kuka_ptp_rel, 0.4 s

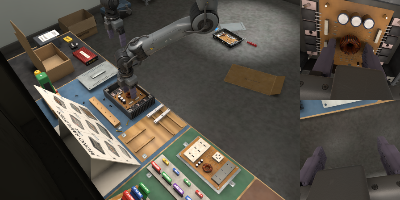R joints -53 12 -12 124 8 -70 9, 110 -220 172, 0 0 -100, 0 -100 0, 94. L joints -11 1 -43 75 16 -66 27, 237 19 42, 1 0 -100, 0 -100 0, 49. Torso joints 767. Base. Camera 645 706 868, -40 -53 -75, -74 66 -7

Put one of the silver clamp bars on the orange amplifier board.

L: PTP_REL {A1 -7.72, A2 7.33, A3 4.66, A4 15.05, A5 -1.27, A6 -4.21, A7 -2.46}
L: GRIP(25.4)
